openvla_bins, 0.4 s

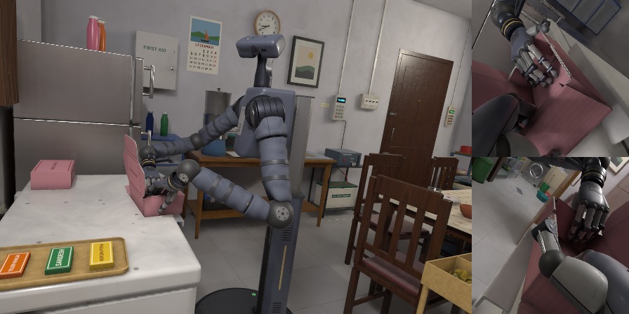R -339 168 1253, 2 99 -10, 42 -10 -90, 3, tips 77 88 52, 20 105 124, 3 108 123, -12 106 122, -32 102 103. L -266 182 1057, -43 89 16, 46 37 -81, 13, tips 15 -41 122, 20 -69 125, 3 -69 125, -13 -68 121, -27 -67 109. Base. Camera 1281, 10 -98 -19

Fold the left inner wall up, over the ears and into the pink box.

128 128 128 128 128 128 0 128 128 129 128 135 126 129 133 129 128 128 128 128 128 128 128 127 128 129 129 129 0 128 128 128 128 128 128 128 128 128 128 129 127 128 129 128 128 128 128
